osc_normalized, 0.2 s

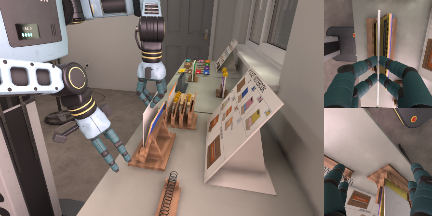R 366 -105 111, 25 28 -93, -75 66 0, 112, tips 19 -66 131, 19 66 131, -19 66 131, -19 -66 131. L 432 73 190, -3 7 -100, 100 1 -3, 0, tips 19 6 129, 19 -5 129, -19 -5 130, -19 6 130. Base. Camera 603 -532 434, -20 90 -39, 97 23 1

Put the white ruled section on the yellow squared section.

[0.000, 0.000, 0.000, 0.000, 0.000, 0.000, -1.00, 0.000, 0.000, 0.000, 0.000, 0.000, 0.000, 0.000, 0.000, 0.000, 0.000, 0.000, 0.000, -0.001, -0.001, -0.027, -0.038, -0.001, 0.001, 1.00, 0.000, 0.000, 0.000, 0.000, 0.000, 0.000, 0.000, 0.000, 0.000, 0.000, 0.000, 0.000, 0.000, 0.000, 0.000]
